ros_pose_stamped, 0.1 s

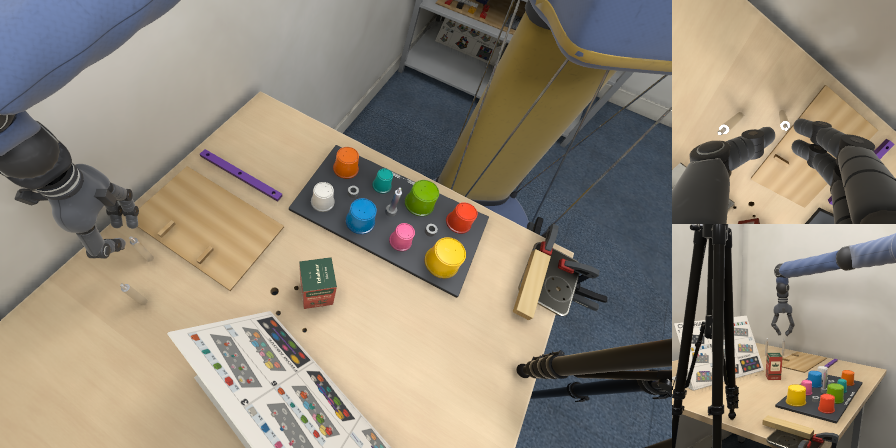R 520 -1059 145, -8 -1 -100, -99 -6 8, 22, tips 0 -23 176, 15 22 178, -15 22 178. Base. Camera 831 -669 783, -49 4 -87, -4 100 7
pose: {position: {x: 0.5196, y: -1.0588, z: 0.1454}, orientation: {x: 0.728, y: -0.684, z: -0.027, w: 0.029}}
gripper: {position: 0.0223}
thumb: {thumb_x: 0.0000, thumb_y: -0.0231, thumb_z: 0.1763}
index: {index_x: 0.0152, index_y: 0.0219, index_z: 0.1781}
middle: {middle_x: -0.0152, middle_y: 0.0215, middle_z: 0.1781}
base: {forward: 0.0000, left: 0.0000, turn_left: 0.000}

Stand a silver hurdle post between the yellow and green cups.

pose: {position: {x: 0.5189, y: -1.0591, z: 0.1419}, orientation: {x: 0.728, y: -0.684, z: -0.026, w: 0.029}}
gripper: {position: 0.0227}
thumb: {thumb_x: 0.0000, thumb_y: -0.0229, thumb_z: 0.1762}
index: {index_x: 0.0152, index_y: 0.0223, index_z: 0.1784}
middle: {middle_x: -0.0152, middle_y: 0.0219, middle_z: 0.1782}
base: {forward: 0.0001, left: 0.0000, turn_left: 0.000}
